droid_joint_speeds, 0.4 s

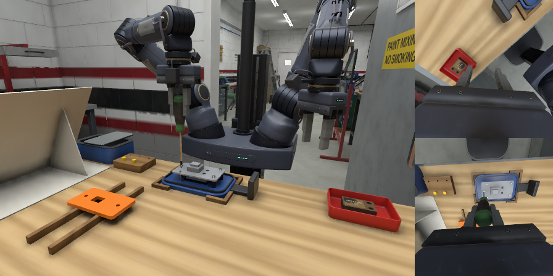R joints 12 41 66 92 -49 90 -120, 428 -57 1091, 1 0 -100, -4 100 0, 29. L joints -24 6 -31 113 -19 60 -48, 367 291 1033, 0 0 -100, -77 -64 0, 52. Torso joints 539. Base. Camera 982 274 1198, -88 -39 -28, -41 91 1

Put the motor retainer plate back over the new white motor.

[-0.17, -0.16, -0.36, 0.00, 0.19, -0.16, 1.70, 1.00, 0.00, 0.01, 0.00, 0.00, 0.00, 0.00, 0.00, 0.53, 0.001, 0.000, 0.000, 0.000]
